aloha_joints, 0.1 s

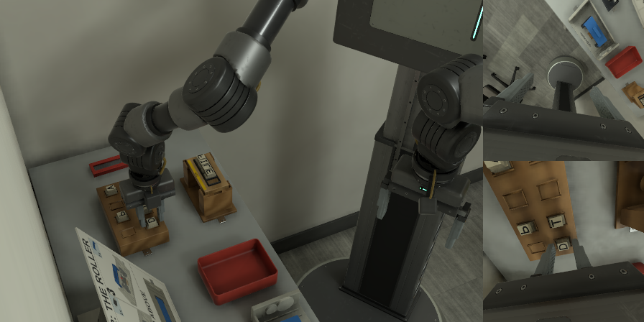R joints 67 -5 122 82 53 -18 -44, 418 -441 845, 0 0 -100, -84 55 0, 33. L joints 99 14 -108 130 -72 -4 -156, 370 112 1120, 0 0 -100, 0 -100 0, 110. Torso joints 946. Base. Camera 1111 214 1905, -62 -38 -68, -53 85 2
[1.722, 0.243, -1.887, 2.271, -1.262, -0.064, -2.717, 1.00, 1.175, -0.089, 2.138, 1.430, 0.925, -0.311, -0.771, 0.30, 0.946, 0.000, 0.000, 0.000]

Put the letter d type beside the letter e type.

[1.722, 0.243, -1.887, 2.271, -1.262, -0.064, -2.717, 1.00, 1.170, -0.087, 2.140, 1.421, 0.919, -0.312, -0.765, 0.30, 0.946, 0.000, 0.000, 0.000]
